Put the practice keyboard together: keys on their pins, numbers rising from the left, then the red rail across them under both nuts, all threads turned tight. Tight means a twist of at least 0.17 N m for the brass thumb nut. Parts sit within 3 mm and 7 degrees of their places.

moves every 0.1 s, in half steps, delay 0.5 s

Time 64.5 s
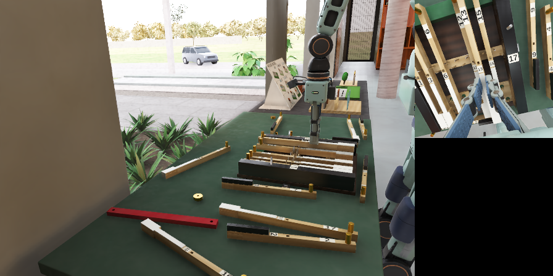C518 R583580481501600500545500589011e614428475

R500506500
hold
hold
R500500500500498500510
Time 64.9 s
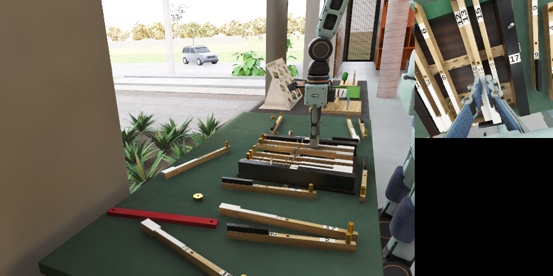C518 R583582481501600500546500589011e612429475

R500500500500498500505
R500500500500500500500
hold
hold
hold
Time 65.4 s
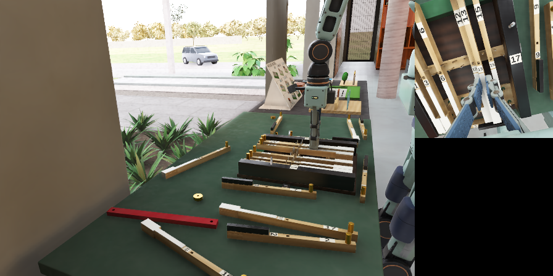C518 R583583481501600499545500589011e611430475

R500498500
R500486500
R499474498500498500513
R493460490500488500500
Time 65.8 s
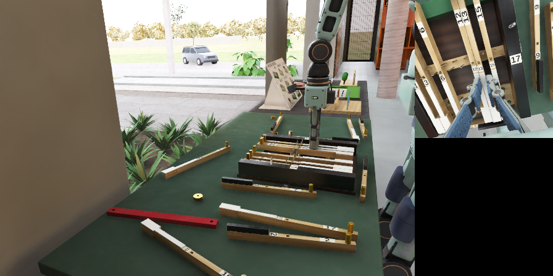C518 R583583481502600499545500589016e611430475

R485452477500474500500
R475466462500458500500
R467486449500444500500
R459498437500430500500
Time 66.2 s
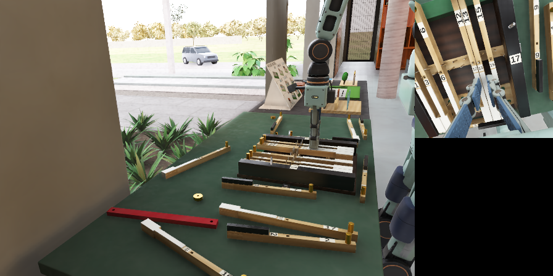C518 R582581481501600499545500589016e613428475

R453500428500420500500
R452500426499418502500
R451500424499416502500
R452500426498418501500
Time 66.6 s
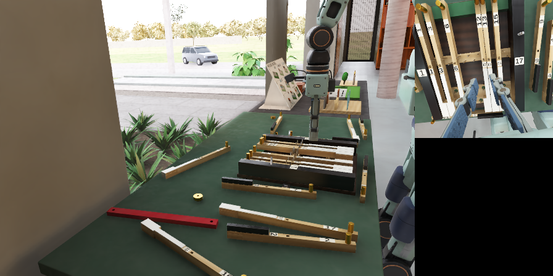C518 R578573474501600500522500598029e618425472

R450500425498418501500
R450500427499418502500
R451500424499416502500e470530483
R451500424501418502500e468534484
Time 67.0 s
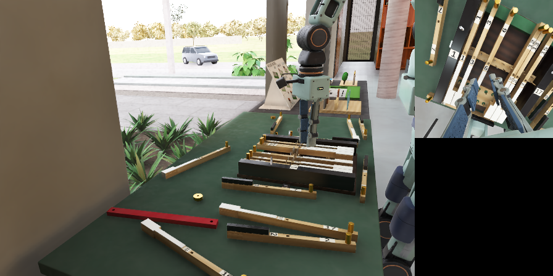C518 R569573461501600500469500595029e614428470

R452502426501418502500e466538489
R450506427499416502500e464544490
R452510426498418501500
R452516426500418500500
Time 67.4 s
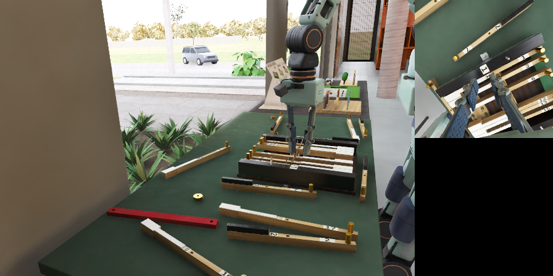C518 R557573443501600500414501552029e606436467

R450522427499418502500
R452528426499418502500
R455528430499420502500
R460524439499430502500
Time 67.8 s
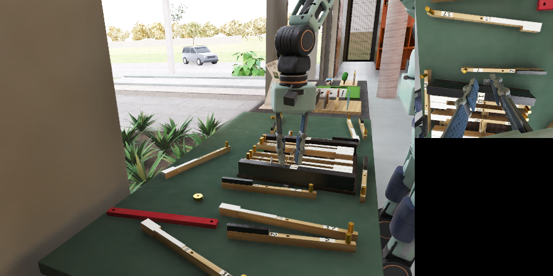C518 R547574429501600500400501499029e600443465

R467520449499444502500
R478512465499462502500
R486508481499476502500
R493502491
